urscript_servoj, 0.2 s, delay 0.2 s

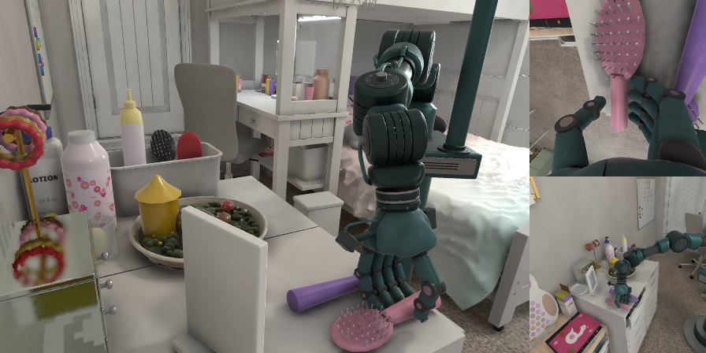R joints -66 74 39 -25 57 149, 267 783 29, -16 21 -97, 46 -85 -26, 35, tips 0 -28 144, 35 26 146, 12 24 147, -12 25 146, -35 26 146. Camera 471 1233 384, 3 -94 -35, -100 -4 3
servoj([-1.1521, 1.2966, 0.6854, -0.4349, 0.9891, 2.6052])
rq_move(184)
set_thumb([0.000, -0.028, 0.144])
set_index([0.035, 0.026, 0.146])
set_middle([0.012, 0.024, 0.147])
set_ring([-0.012, 0.025, 0.146])
set_little([-0.035, 0.026, 0.146])

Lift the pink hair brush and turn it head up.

servoj([-1.1523, 1.3004, 0.6852, -0.4325, 0.9858, 2.6026])
rq_move(194)
set_thumb([0.000, -0.025, 0.145])
set_index([0.035, 0.023, 0.147])
set_middle([0.012, 0.020, 0.146])
set_ring([-0.012, 0.023, 0.147])
set_little([-0.035, 0.023, 0.147])
